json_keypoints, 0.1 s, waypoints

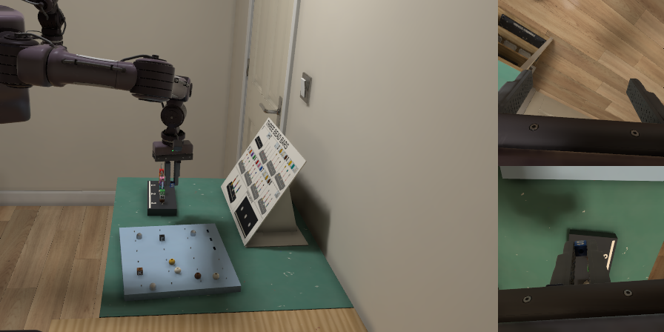R 492 -206 131, 0 0 -100, -96 29 0, 13. L 350 373 320, 0 0 -100, 0 100 0, 110. Base. Camera -267 -1477 764, 59 72 -36, 79 -61 8
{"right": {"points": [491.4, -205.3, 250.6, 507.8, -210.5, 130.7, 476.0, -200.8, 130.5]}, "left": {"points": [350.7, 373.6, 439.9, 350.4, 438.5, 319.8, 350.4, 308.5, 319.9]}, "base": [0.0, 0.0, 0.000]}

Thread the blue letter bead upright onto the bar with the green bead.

{"right": {"points": [500.3, -161.8, 270.6, 510.2, -164.9, 150.6, 490.9, -158.7, 150.6]}, "left": {"points": [350.5, 373.6, 439.9, 350.4, 438.5, 319.8, 350.4, 308.5, 319.9]}, "base": [0.0, 0.5, 0.001]}
